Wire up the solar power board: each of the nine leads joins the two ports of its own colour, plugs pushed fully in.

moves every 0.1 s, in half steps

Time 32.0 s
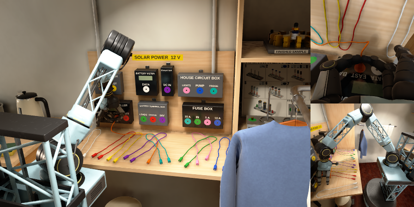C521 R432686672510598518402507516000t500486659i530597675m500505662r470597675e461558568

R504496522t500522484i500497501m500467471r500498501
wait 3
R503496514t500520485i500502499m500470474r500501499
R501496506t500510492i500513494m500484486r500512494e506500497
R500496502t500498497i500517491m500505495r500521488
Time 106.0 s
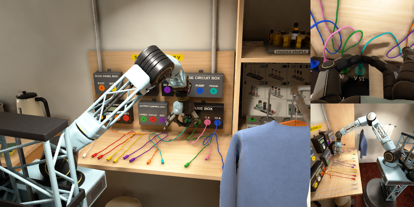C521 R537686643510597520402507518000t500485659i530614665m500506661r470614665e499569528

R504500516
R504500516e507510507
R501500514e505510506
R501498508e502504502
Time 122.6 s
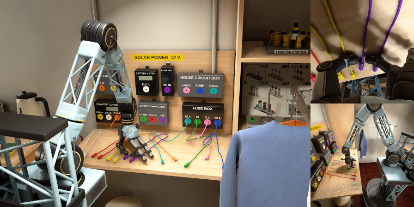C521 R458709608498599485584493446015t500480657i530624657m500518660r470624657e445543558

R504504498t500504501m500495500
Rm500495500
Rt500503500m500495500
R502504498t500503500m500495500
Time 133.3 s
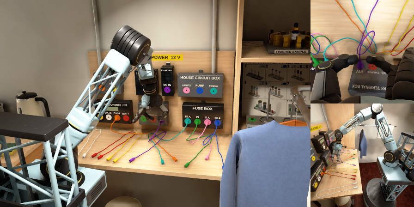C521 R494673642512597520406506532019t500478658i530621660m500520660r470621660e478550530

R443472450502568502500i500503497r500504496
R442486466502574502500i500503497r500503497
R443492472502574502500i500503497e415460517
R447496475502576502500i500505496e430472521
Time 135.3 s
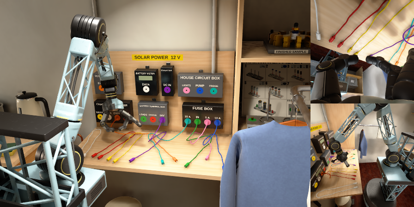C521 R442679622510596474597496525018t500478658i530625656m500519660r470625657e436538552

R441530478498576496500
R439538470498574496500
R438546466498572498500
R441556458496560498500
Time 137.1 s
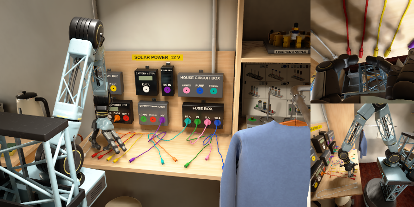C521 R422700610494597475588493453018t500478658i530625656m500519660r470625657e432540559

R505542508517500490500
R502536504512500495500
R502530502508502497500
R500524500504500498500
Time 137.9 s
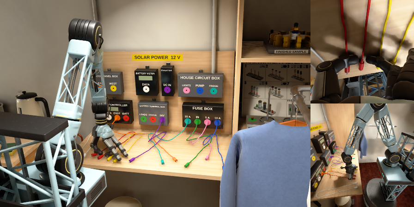C521 R423709611499599485588494452017t500479657i530625656m500519660r470625657e430542563

Rm500495500
Rt500504501m500495500
Rt500504501m500495500
Rt500504500m500495500
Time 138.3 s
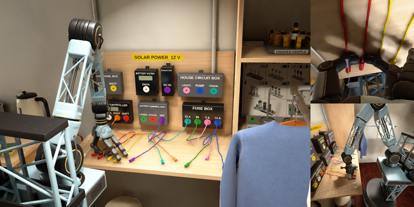C521 R423709612499599485588494452008t500482658i530625656m500513660r470625657e430542563

Rt500504500m500495500
Rt500504500m500495500
Rt500504500m500495500
Rt500499500m500499499
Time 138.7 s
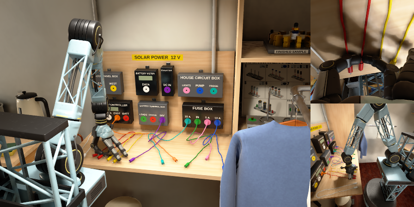C521 R423709611499599485588494452001t500485658i530625656m500509661r470625657e430542563

R502504496t500503499i500497502m500494497r500498502
R502494496i500495504r500496504
R502482498i500495505r500495505
R500468500t500503499r500496503e497486474
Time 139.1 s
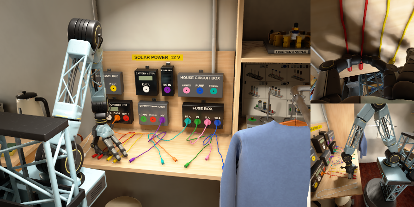C521 R423708611499599485588493452000t500485658i530621660m500508660r470622659e430541562

R500458502i500497503r500499501e497482468
R504458504i500499500m500495497r500499500
R504462504i500501499r500498501
R502478504i500501499r500499501
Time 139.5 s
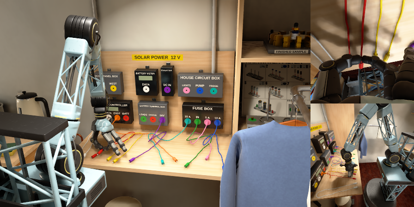C521 R423700612500599485588493452000t500485658i530619662m500508660r470619662e429538555

Ri500498501r500499501
R500500500i500497502
Rr500499500
Rr500499500
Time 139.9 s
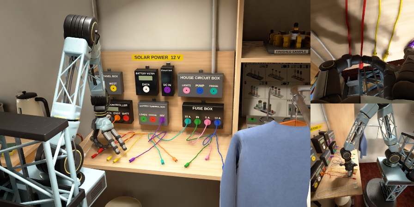C521 R424699612500599484588493452000t500485658i530617663m500508660r470618663e428537555

R502494500500496500500
R506484501500490502500
R512470503500478502500
R521458506500464504500
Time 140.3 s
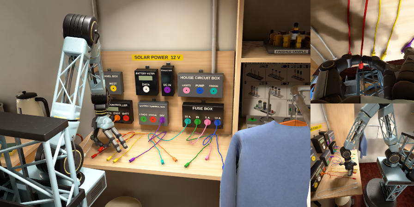C521 R425696612500599485591494459000t500485658i530617663m500508660r470617663e429536552

R529454507498452504500
R535456506498444504500
R535464508498438502500
R535470508498436502500
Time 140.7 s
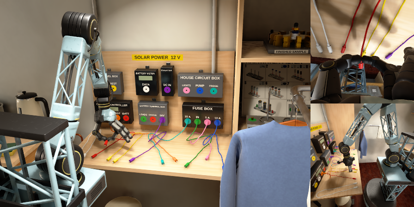C521 R431687614503599485600496495000t500485658i530617663m500508660r470617663e430534546

R535476508496436502500e517498486
R537480508496438502500e521500488
R539484510498438502500
R537486508498438500500
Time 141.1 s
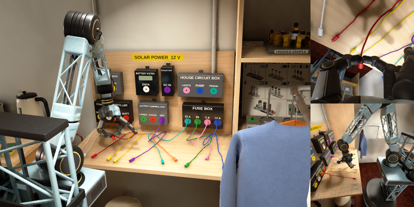C521 R439683615509599485592498539000t500485658i530617663m500508660r470617663e433533543

R535488508498436500500
R535490510498436500500
R537490510498436500500
R537492510498438500500
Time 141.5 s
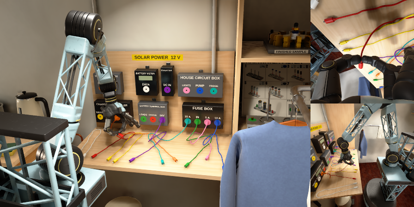C521 R446681617514598489566499575000t500485658i530617663m500508660r470617663e435533541

R535492510498438500500
R535494512498438498500e523502488
R535496512498436498500e523502488
R537498512498436498500
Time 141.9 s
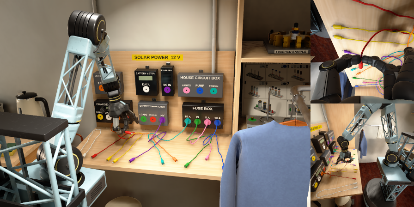C521 R453680620518598495528500596000t500485658i530617663m500508660r470617663e439533539

R537496512498436500500
R538496514498438498500
R538498514500438498500
R538500516500438498500
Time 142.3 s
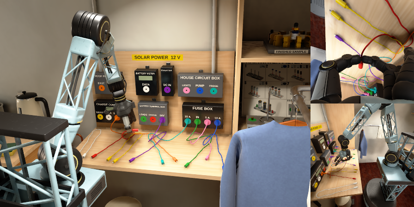C521 R461679623520598502484502599000t500485658i530617663m500508660r470617663e443534536

R538500516500436498500e537508484
R538502518500436498500
R538504520500436498500t500503498
R539504524500436496500t500504498i500499501m500494496r500500501
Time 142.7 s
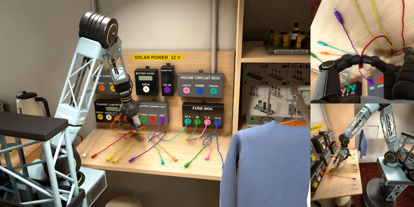C521 R469679626519598510442503582000t500485658i530617663m500508660r470617663e451535533

R541506526500436496500m500493496r500499501
R543510530500438496500t500505498i500498502m500492496r500498502
R544514538502438498500i500498502m500492495r500497502e580540492
R545518550502436496500t500506497i500498502m500491495
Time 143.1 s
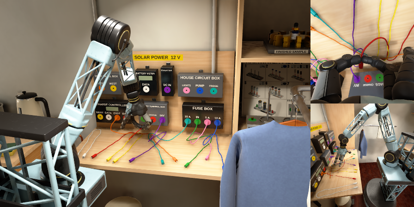C521 R477681633515597517413505549000t500486658i530616664m500507660r470616664e463541532

R546524560502444496500i500498502m500490494r500498502
R539526570502458496500t500507497i500499500m500489494r500498501
R527524568502474498500t500507496i500501499m500488493r500497502
R517516549502488500500i500502498r500499500
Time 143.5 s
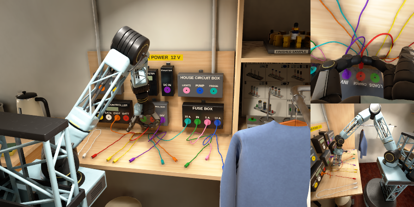C521 R485686646511597521402507520000t500486658i530613667m500507660r470613666e478552537

R509508527t500508495m500487492r500499501
R503502514i500504497m500486491r500497502
R501502506t500509495i500502499r500493504
R498500502i500499500m500485491r500492505
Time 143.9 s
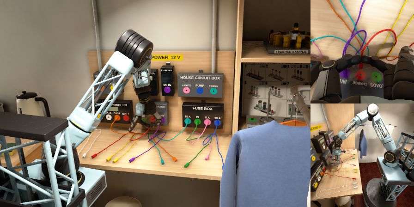C521 R486687650511597522402507519000t500486658i530613667m500507660r470610668e480555539

Rt500510494i500497502m500484490r500492505
Ri500496503r500492505
R500500500500498500500i500492505r500492504
Ri500495503
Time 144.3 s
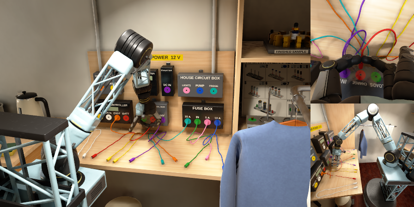C521 R486687650511597522402507518000t500486658i530609670m500507660r470600674e480555539

Ri500498501r500496502
Ri500497501r500497501
hold
R500498502i500495503r500498501
R501494512500502500500i500494503
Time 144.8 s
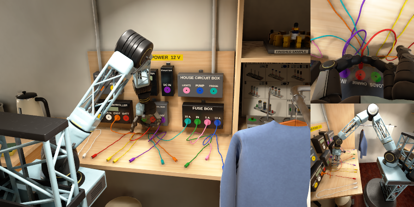C521 R486687650511597522402507518000t500486658i530602673m500507660r470595676e480555539

R500488522
R501490526
R502494524
R506498519i500497501
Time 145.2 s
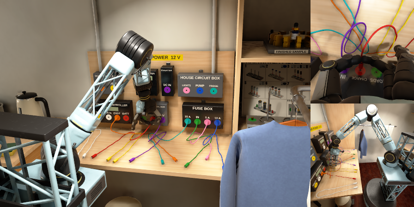C521 R486686655511597522402507519000t500486658i530597675m500507660r470595676e480556542

R504498518e507512511
R504498516e507510509
R501500512e505508510
R501500508e501504506
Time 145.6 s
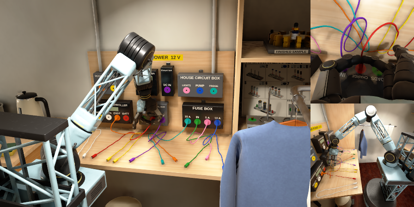C521 R487686658511597522402507519000t500486658i530595676m500507660r470595676e482558544

Rt500512493m500481488e500502504
Rt500514491m500478485
Rt500516490m500476482
Rt500518488m500473479
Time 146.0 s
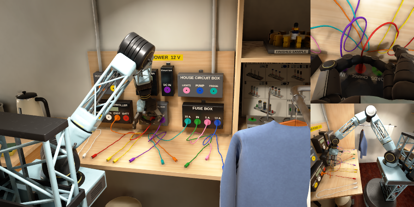C521 R487686658511597522402507519000t500487658i530595676m500507660r470595676e482558544

Rt500519488m500471478
Rt500517489i500502499m500474481r500501499
Rt500515491i500504498m500477484r500503498
Rt500512492i500506497m500480487r500506497
R501500508t500510494i500507496m500483490r500508496
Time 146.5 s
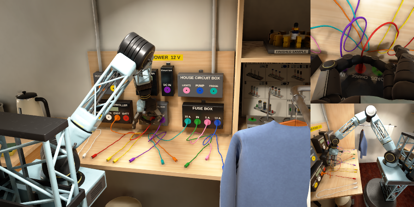C521 R487686658511597522402507519000t500487658i530598675m500507660r470597675e482558544

R501500514500496500500t500508495i500508496m500486492r500509496
R502500518t500506497i500509495m500490495r500509495
R502498520500496498500t500504498i500509495m500494497r500509495
R502498522i500509494r500508494
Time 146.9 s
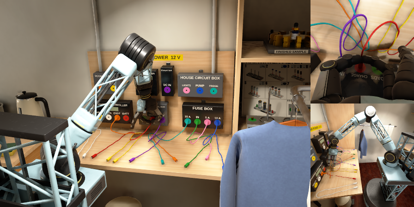C521 R487686659511597522402507517000t500486659i530607670m500507661r470608670e482559545

R502498518t500505497i500507495m500493496r500507495
Rm500491496
hold
R501498512t500507496i500501500m500489494
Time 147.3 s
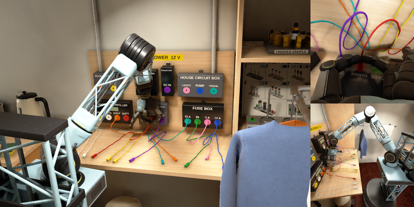C521 R487686660511597521402508517000t500485659i530614665m500508661r470614665e482560546

hold
Rt500508495i500499501m500488493r500499501
hold
Rt500509494i500498501m500486492r500498501
R501498510
R501498508t500505495i500502498m500492494r500502499
R500498504t500498498i500508494m500503498r500508494
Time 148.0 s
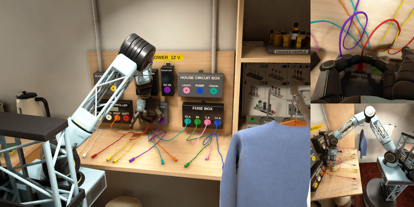C521 R487686660511597521402508517000t500485659i530613666m500508661r470613666e482560546

R500498502t500493499i500511492m500510499r500510492
R500496498t500493500m500512500r500509493
R497490492t500493500i500505496r500506495
R496482484
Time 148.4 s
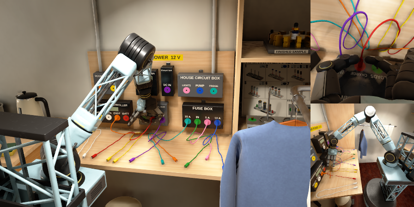C521 R487685660511597522402508516016t500479658i530624658m500518660r470625657e482559545

R493472473t500499500m500501500
R492462461500502502500r500503498
R492452441500514502500t500501500e472456443
R500448422500530502500r500503497
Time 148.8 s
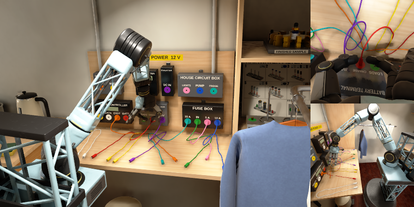C521 R486678652511597522402507520019t500478658i530624657m500520660r470624658e478552537

R512456418502548502500
R525468427502562504500
R534482440502570504500
R539488448500572502500
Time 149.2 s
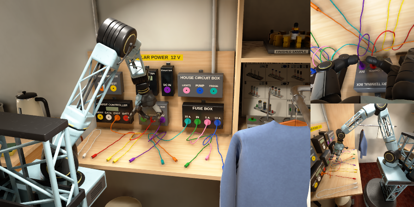C521 R490671638517597519417504556018t500478658i530624657m500520660r470625657e465541528

R540494454500572500500
R542498458502572500500e471486507
R544502459502572500500
R544502459502570500500
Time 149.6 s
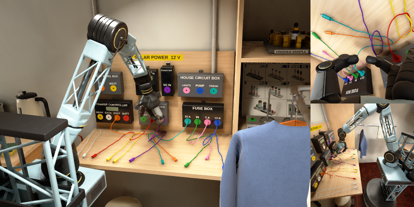C521 R498670628524597510455502589018t500478658i530624657m500520660r470625657e458538529

R543504463500570498500
R541504464500570498500
R543508465502572498500
R543508465502572498500e508510517
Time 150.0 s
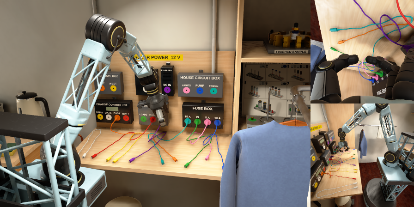C521 R507671621526596498503501600018t500478658i530624657m500520660r470625657e456538533

R543508465502570498500
R543510465500570498500
R543510465500572498500
R543512465500572496500
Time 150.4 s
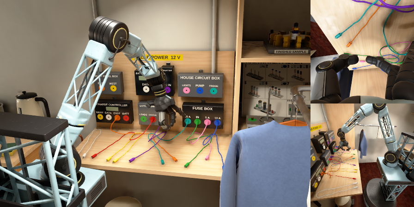C521 R516673613523596487551500586018t500478658i530624657m500520660r470625657e458540537

R543514465500570496500
R543514463500570496500e526520517
R541516464500570498500e530522515
R542520462500572498500e530522515
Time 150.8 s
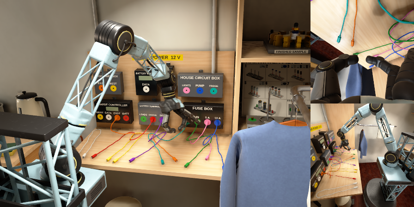C521 R524676606516596477586498551018t500478658i530624657m500520660r470625657e463544540

R541520464500570496500e528522515
R536524462498570496500e529524513
R536526458498570496500e531524511
R536530454498572496500
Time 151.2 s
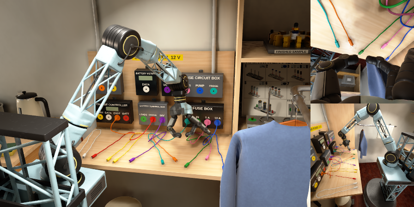C521 R531681598505596471600496504018t500478658i530624657m500520660r470625657e469549543

R533536448498572496500
R529546445498568496500
R516556440496556498500
R502558441496540498500
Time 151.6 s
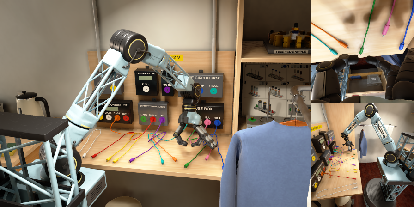C521 R537690587492595470591494458018t500478658i530624657m500520660r470625657e475554544

R492546459498522498500
R491528475
R493514489
R497506492
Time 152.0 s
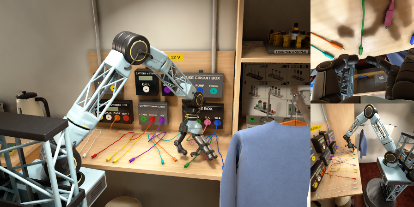C521 R535697580490595470586493449018t500478658i530624657m500520660r470625657e477555544

R500502496
hold
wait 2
R498500502
hold
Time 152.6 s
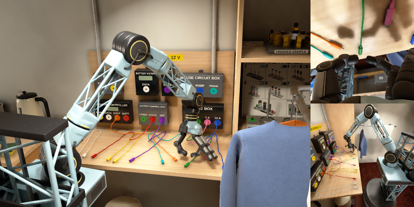C521 R535697580490595470586493449018t500478658i530624657m500520660r470625657e477555544

hold
hold
R500508502506500497500e505498489
R503518506510498495500
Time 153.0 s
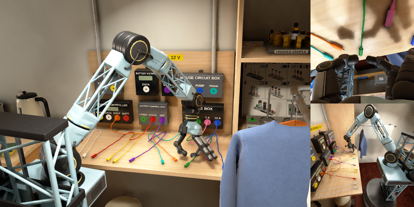C521 R535698581491596472586493449018t500478658i530624657m500520660r470625657e477554544

R503530508517498490500
R503540512521498488500
R503540508519498490500
R502536504511498493500
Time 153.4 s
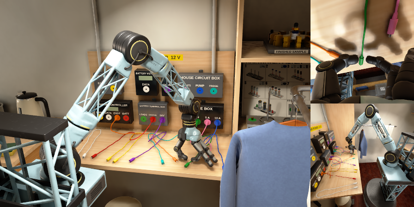C521 R536706582498599483586493450018t500478658i530624657m500520660r470625657e478554541

R500530502
R498524500504500498500
R500514498502500500500
hold
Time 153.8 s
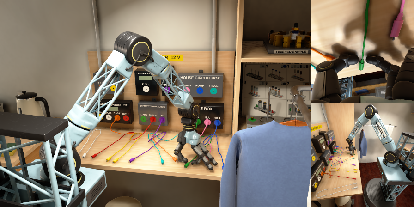C521 R536709583499599485587493450018t500479657i530624657m500520660r470625657e479555542

Rt500503501m500496500
Rt500504501m500495500
Rm500495500
Rt500503501m500495500
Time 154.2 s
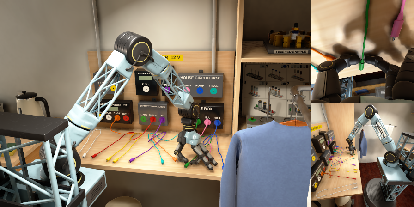C521 R536709583499599485587494450010t500482657i530624657m500515660r470625657e479555542

Rt500503501m500495500
Rm500495500
Rt500503501m500495500
Rt500503501m500495500
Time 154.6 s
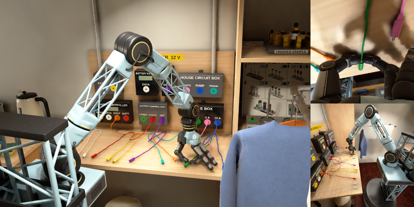C521 R536709583499599485587494450002t500485657i530624657m500510660r470625657e479555542

Rt500499501m500499500
Rt500506497i500498501m500488493r500496503
R500504500t500514491i500495504m500476483r500493506
Rt500520487i500492507m500469475r500493506
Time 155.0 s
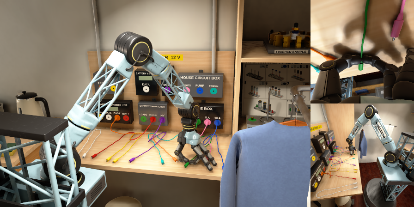C521 R536710583499599485587494450000t500486657i530621660m500507659r470621660e479555542

R500496500t500519488i500492506m500471477r500492506
R500486500t500516491i500492506m500475482r500492506
R500472500t500514492i500492506m500478485r500492506
R502460502t500512493i500492505m500481488r500492505
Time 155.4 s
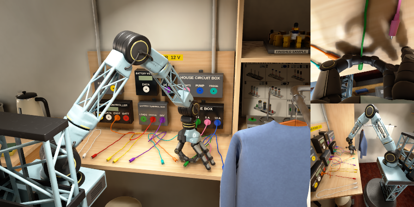C521 R536706583499599485587493450000t500487657i530612667m500506659r470612667e478554541

R504456504t500509495i500492505m500486491r500492505
R505458506t500507497i500493504m500489494r500492505e488486483
R502472504t500505497i500495503m500492496r500492504
R502486500t500504498i500499500m500495497r500499500
